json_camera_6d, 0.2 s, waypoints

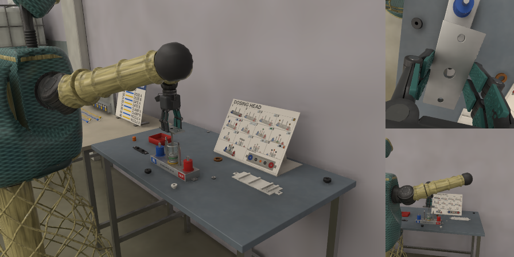R -98 -10 1560, 3 95 30, 80 -21 57, 56. Base. Camera 668, -4 -95 -30
{"arm": {"position": [-0.098, -0.010, 1.560], "rotation": [-0.602, -0.219, 0.768, 0.798, -0.206, 0.567], "gripper": 0.056}, "base": [0.000, 0.000, 0.000]}

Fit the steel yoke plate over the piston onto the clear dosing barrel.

{"arm": {"position": [-0.098, -0.001, 1.564], "rotation": [-0.602, -0.220, 0.768, 0.798, -0.205, 0.567], "gripper": 0.050}, "base": [0.000, 0.000, 0.000]}
